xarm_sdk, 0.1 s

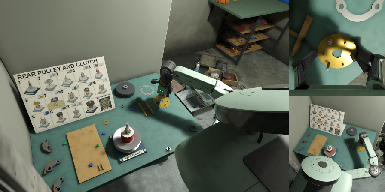R 684 -142 855, 0 0 -100, 56 -83 0, 110. Base. Camera 51 379 1699, 60 -37 -71, -46 -88 7
arm.set_servo_cartesian([684.4, -142.3, 855.1, -179.8, 0.1, 33.9])
arm.set_gripper_position(776)
base.move(0.0, 0.0, 0.0)

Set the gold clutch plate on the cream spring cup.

arm.set_servo_cartesian([684.4, -142.4, 855.1, -179.8, 0.1, 33.9])
arm.set_gripper_position(699)
